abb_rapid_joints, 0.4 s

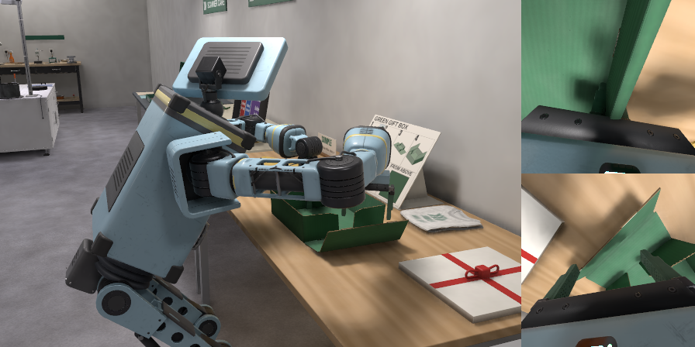R joints 129 53 -89 107 96 -94 -3, 499 -266 919, 0 2 -100, -85 53 1, 110. L joints 117 32 -92 104 85 -87 73, 495 121 816, 0 1 -100, -1 100 1, 9. Torso joints 339. Base. Camera -182 -1409 1404, 30 91 -27, 95 -32 -1
T_ROB_R: MoveAbsJ [128.6,53.4,-89.1,107.3,96.4,-94.0,-3.4], vmax, fine, tool0;
T_ROB_R: g_MoveTo 110.0;
T_ROB_L: MoveAbsJ [116.8,31.6,-91.9,103.5,84.7,-87.4,73.0], vmax, fine, tool0;
T_ROB_L: g_MoveTo 9.0;
Set_torso [339.3];
Set_base [0.0,0.0,0.0];

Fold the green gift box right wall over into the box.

T_ROB_R: MoveAbsJ [127.9,57.0,-88.8,106.3,95.9,-94.2,7.6], vmax, fine, tool0;
T_ROB_L: MoveAbsJ [116.5,30.2,-93.3,102.8,83.6,-88.3,73.7], vmax, fine, tool0;
T_ROB_L: g_MoveTo 0.7;
Set_base [-0.1,0.1,0.0];
